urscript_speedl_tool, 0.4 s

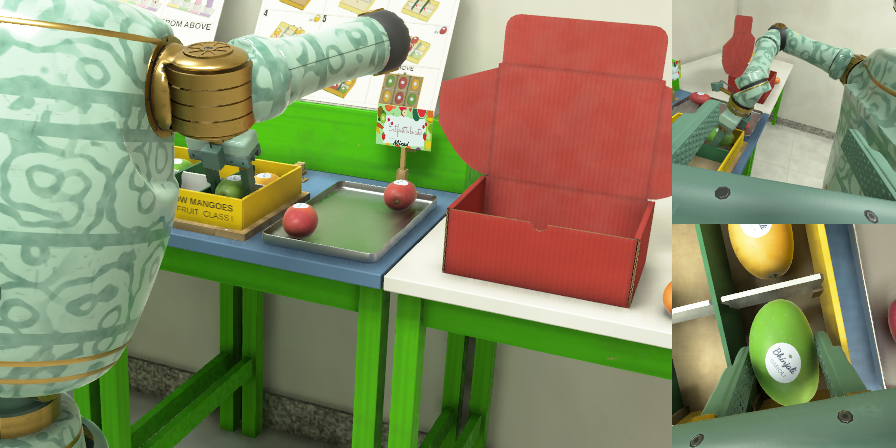R -156 496 1537, 14 93 34, 92 1 -39, 53. L -493 217 1484, 96 7 -27, -27 0 -96, 110. Base. Camera 1334, 1 34 94, 100 -4 0

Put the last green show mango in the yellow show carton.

speedl(in_tool([-0.021, -0.001, 0.049, 0.00, 0.00, 0.00]), a=5) # right
rq_move(143) # right
speedl(in_tool([0.000, 0.000, 0.000, 0.00, 0.00, 0.00]), a=5) # left
rq_move(0) # left
set_base([0.000, 0.000, 0.000])
